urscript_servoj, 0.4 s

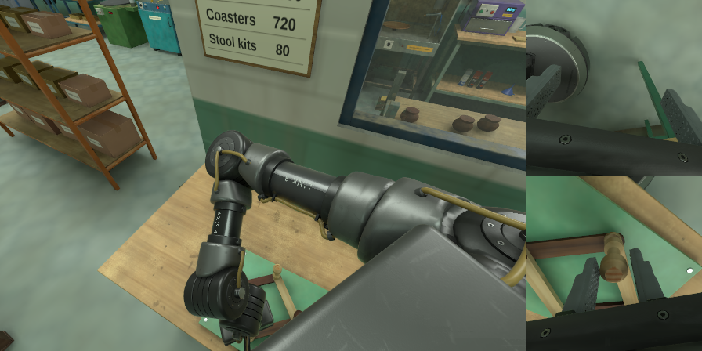R joints 78 -10 -129 129 -67 -32 -122, 230 -68 91, 0 0 -100, 20 98 0, 34. L joints 93 74 -121 125 -66 -15 -125, 331 450 163, 0 0 -100, 99 13 0, 110. Torso joints 889. Base. Camera 118 -42 766, 59 -36 -72, -52 -85 0
servoj([1.3569, -0.1666, -2.2498, 2.2433, -1.1733, -0.5603, -2.1377]) # right
rq_move(176) # right
servoj([1.6258, 1.2911, -2.1158, 2.1885, -1.1535, -0.2660, -2.1784]) # left
rq_move(0) # left
set_torso([0.889])
set_base([0.000, 0.000, 0.0000])

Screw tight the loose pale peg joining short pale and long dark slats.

servoj([1.3457, -0.1573, -2.2350, 2.2440, -1.1954, -0.5604, -1.8507]) # right
rq_move(254) # right
set_base([0.000, 0.000, 0.0002])
